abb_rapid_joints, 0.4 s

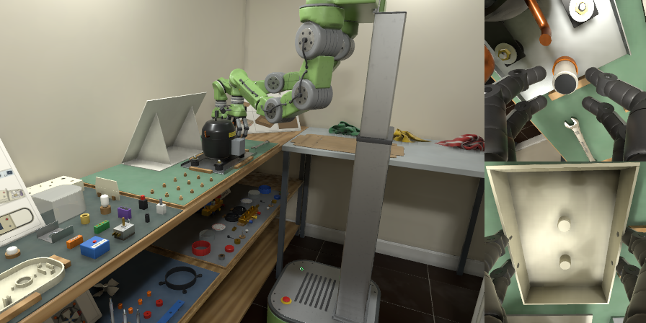R joints 3 37 32 21 145 109 -38, 659 -224 861, 0 0 -100, -100 0 0, 110, tips 18 -64 148, 18 62 147, -18 62 147, -18 -64 147. L joints -31 3 50 61 116 151 -62, 479 -39 911, 1 1 -100, 87 -50 1, 40, tips 18 28 146, 18 -28 146, -18 -28 146, -18 28 147. Torso joints 724. Base. Camera -165 1311 1248, 39 -87 -29, -91 -42 2
T_ROB_R: MoveAbsJ [2.7,36.9,32.4,20.9,145.1,109.2,-37.9], vmax, fine, tool0;
T_ROB_R: g_MoveTo 110.1;
T_ROB_R: Set_thumb [18.4,-63.7,147.8];
T_ROB_R: Set_index [18.4,62.4,147.0];
T_ROB_R: Set_middle [-18.4,62.2,147.3];
T_ROB_R: Set_ring [-18.4,-63.5,146.9];
T_ROB_L: MoveAbsJ [-31.3,3.5,49.6,61.4,116.3,151.0,-61.7], vmax, fine, tool0;
T_ROB_L: g_MoveTo 39.8;
T_ROB_L: Set_thumb [18.5,28.0,146.4];
T_ROB_L: Set_index [18.4,-27.9,146.3];
T_ROB_L: Set_middle [-18.4,-28.5,146.3];
T_ROB_L: Set_ring [-18.4,28.0,146.5];
Set_torso [724.1];
Set_base [0.0,0.0,0.0];

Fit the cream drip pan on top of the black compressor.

T_ROB_R: MoveAbsJ [2.4,30.4,42.1,22.5,141.6,116.2,-41.4], vmax, fine, tool0;
T_ROB_R: g_MoveTo 95.7;
T_ROB_R: Set_thumb [18.4,-40.5,150.2];
T_ROB_R: Set_index [18.4,23.5,146.8];
T_ROB_R: Set_middle [-18.4,25.3,148.2];
T_ROB_R: Set_ring [-18.4,-24.1,147.7];
T_ROB_L: MoveAbsJ [-31.3,1.5,61.2,54.6,109.3,159.0,-68.7], vmax, fine, tool0;
T_ROB_L: g_MoveTo 39.6;
T_ROB_L: Set_thumb [18.5,27.8,146.4];
T_ROB_L: Set_index [18.4,-27.7,146.3];
T_ROB_L: Set_middle [-18.4,-28.9,146.3];
T_ROB_L: Set_ring [-18.4,27.6,146.5];
Set_base [0.1,-0.1,0.0];
